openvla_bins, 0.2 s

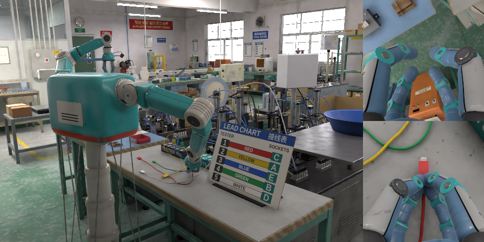R 52 249 1663, -7 54 84, 79 55 -29, 0, tips 0 -5 124, 7 0 125, 0 9 122, -8 0 122. L -464 -311 2070, 3 98 20, 80 10 -59, 24, tips 0 19 123, 19 0 123, 0 -19 123, -19 0 123. Base. Camera 628, -2 -98 -21

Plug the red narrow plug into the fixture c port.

128 119 126 128 128 128 0 128 128 128 128 128 128 128 128 128 128 128 128 128 128 128 128 128 128 49 128 128 128 128 128 128 128 128 128 128 128 128 128 128 128
